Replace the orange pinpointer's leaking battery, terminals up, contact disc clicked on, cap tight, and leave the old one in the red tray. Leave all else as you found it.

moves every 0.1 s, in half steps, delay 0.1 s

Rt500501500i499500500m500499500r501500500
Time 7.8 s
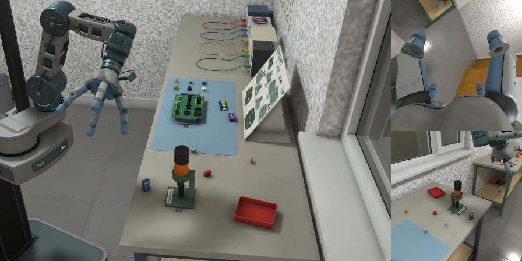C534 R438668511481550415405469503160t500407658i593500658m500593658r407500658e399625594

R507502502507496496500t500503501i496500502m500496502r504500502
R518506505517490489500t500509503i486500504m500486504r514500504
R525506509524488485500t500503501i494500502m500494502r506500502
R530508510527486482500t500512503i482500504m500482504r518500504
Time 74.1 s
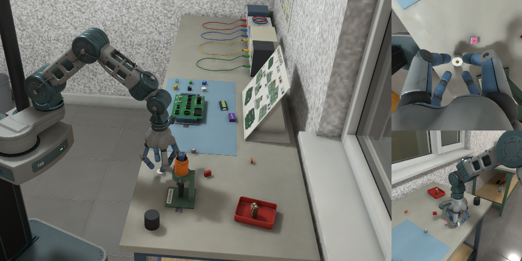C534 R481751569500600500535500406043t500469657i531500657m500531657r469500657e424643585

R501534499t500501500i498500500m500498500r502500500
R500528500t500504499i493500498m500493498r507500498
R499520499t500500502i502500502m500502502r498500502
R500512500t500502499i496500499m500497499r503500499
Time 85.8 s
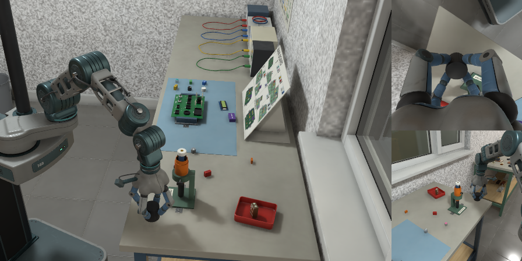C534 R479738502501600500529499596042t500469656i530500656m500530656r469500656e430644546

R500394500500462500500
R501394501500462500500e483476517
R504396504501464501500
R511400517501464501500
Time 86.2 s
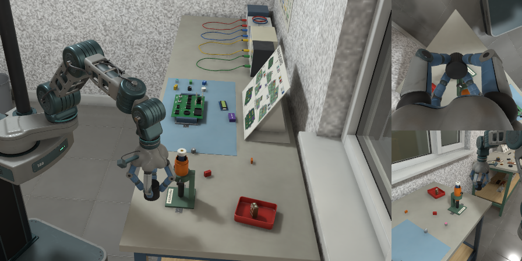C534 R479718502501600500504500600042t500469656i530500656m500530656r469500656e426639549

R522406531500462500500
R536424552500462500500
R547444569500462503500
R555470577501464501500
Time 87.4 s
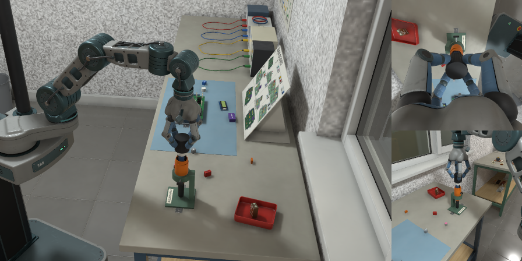C534 R501699535500600500435500576042t500469656i530500656m500530656r469500656e435639562

Re497500500
hold
hold
Re499498499
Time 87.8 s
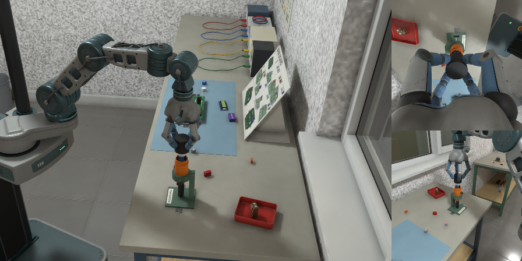C534 R501700535500600501435500576042t500469656i530500656m500530656r469500656e434639562

R501500499e497488491
Re495480486
Re493478484
Re492480483
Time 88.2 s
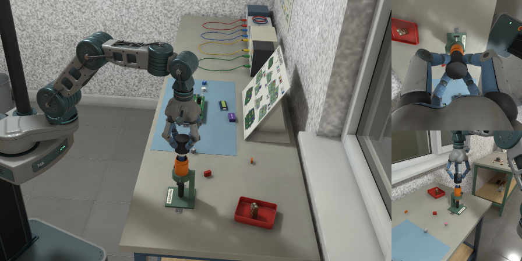C534 R501700535500600501435500576042t500469656i530500656m500530656r469500656e434637560

Re492484480
Re492486477
Re492488474
hold
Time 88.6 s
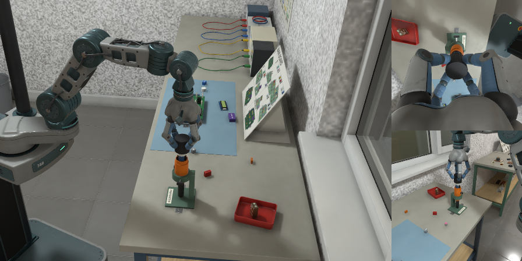C534 R501700535500600500436500576042t500469656i530500656m500530656r469500656e433633556

Re497496489
hold
Rt500519491i467500481
hold
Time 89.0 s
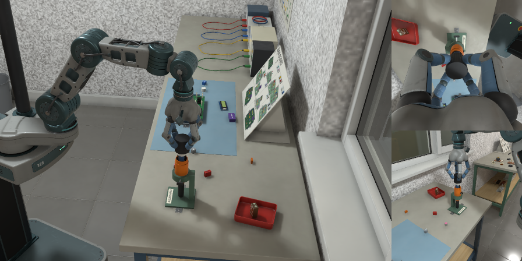C534 R501700535500600501435500576042t500469656i530500656m500530656r469500656e432632554

R499500501
R499508501
R499520501
R499526501
R500528500
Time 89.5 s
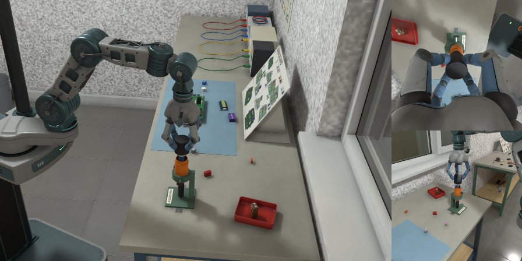C534 R501703535500600501435499576042t500469656i530500656m500530656r469500656e432632554

R500528500
R500530500
R500524500
R499514499
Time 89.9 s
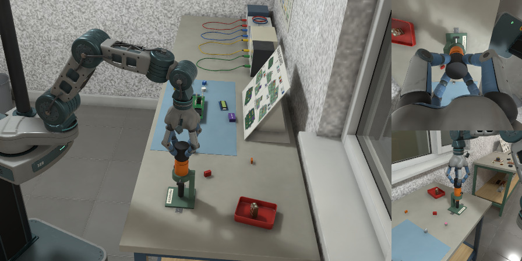C534 R501709535500600501435499576042t500469656i530500656m500530656r469500656e433633554

R499506499
hold
hold
R500502500499546501500
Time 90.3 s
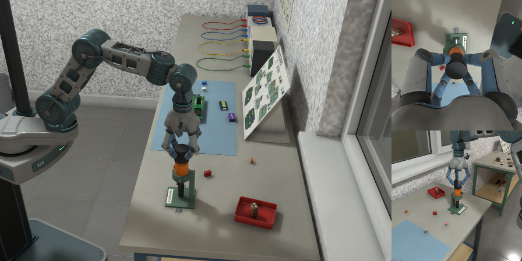C534 R501710535500600501435499576042t500469656i530500656m500530656r469500656e433633554

R499502501499592501500
R499502501500612500500
R499502501500612500500
R500502500500612500500
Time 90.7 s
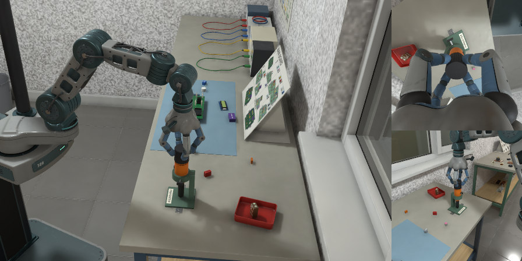C534 R501710535500600501493499600042t500469656i530500656m500530656r469500656e433633556

R500502500500612500500
R499502501500612500500
R499502501499612501500e504508516
R499502501500612503500
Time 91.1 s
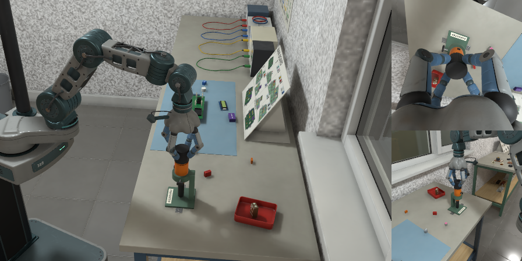C534 R501710535501600500569499573042t500469655i530500656m500530656r469500656e433634558

R499502501501612501500
R499502501500612500500
R499502501500612500500
R499502501501612501500
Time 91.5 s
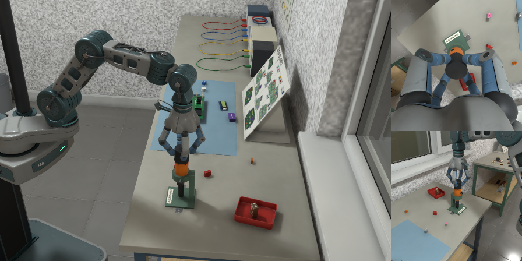C534 R501710535501600500600499498042t500469655i530500656m500530656r469500656e433635559

R499502501501612501500e505512511
R499502501500610500500
R499502501500610500500
R499502501501612501500
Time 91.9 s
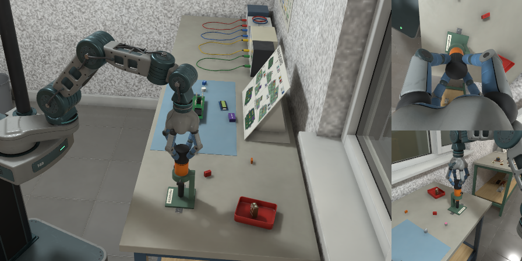C534 R501710535501600499574499433042t500469655i530500656m500530656r469500656e434637561

R499502501501612501500
R499502501500612500500
R499502501501612499500
R499502501501610499500
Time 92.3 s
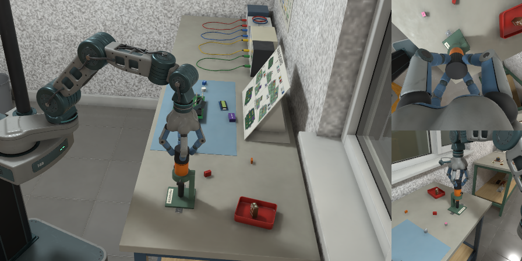C534 R501711535500600499490499401042t500469655i530500656m500530656r469500656e435638562

R499502501500610500500
R499502501500612500500e503512509
R499502501501608499500t500514494i474500487m500475487r526500487
R499502501501580499500t500505499i491500497m500491497r509500497
